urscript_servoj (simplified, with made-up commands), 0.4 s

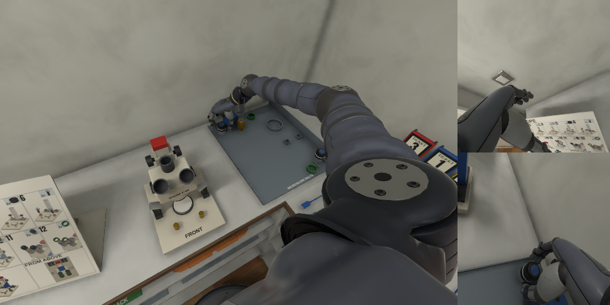R joints 59 57 -74 58 112 -46 -53, 613 -438 52, 0 0 -100, 80 60 0, 48, tips 15 16 125, 23 79 125, 6 78 126, -10 40 66, -21 39 60. L joints 103 47 -70 104 75 -96 54, 550 200 443, 0 0 -100, -100 0 0, 96, tips 15 12 123, 21 -106 124, 4 -106 125, -13 -107 122, -28 -104 102. Torso joints 738. Base. Head -40 50. Camera 109 -49 644, 49 -41 -77, -64 -76 0
right: servoj([1.0381, 0.9907, -1.2976, 1.0046, 1.9476, -0.7951, -0.9275])
right: rq_move(128)
right: set_thumb([0.015, 0.016, 0.125])
right: set_index([0.023, 0.079, 0.125])
right: set_middle([0.006, 0.078, 0.126])
right: set_ring([-0.010, 0.040, 0.066])
right: set_little([-0.021, 0.039, 0.060])
left: servoj([1.7995, 0.8163, -1.2253, 1.8144, 1.3051, -1.6694, 0.9363])
left: rq_move(0)
left: set_thumb([0.015, 0.012, 0.123])
left: set_index([0.021, -0.106, 0.124])
left: set_middle([0.004, -0.106, 0.125])
left: set_ring([-0.013, -0.107, 0.122])
left: set_little([-0.028, -0.104, 0.102])
set_torso([0.738])
set_base([0.000, 0.000, 0.0000])
set_head([-0.7007, 0.8796])

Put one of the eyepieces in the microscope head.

right: servoj([1.0374, 0.9925, -1.2989, 1.0094, 1.9457, -0.7926, -0.9237])
right: rq_move(214)
right: set_thumb([0.015, 0.030, 0.125])
right: set_index([0.023, 0.063, 0.126])
right: set_middle([0.006, 0.062, 0.126])
right: set_ring([-0.010, 0.040, 0.067])
set_base([0.000, 0.000, -0.0001])
set_head([-0.6996, 0.8768])
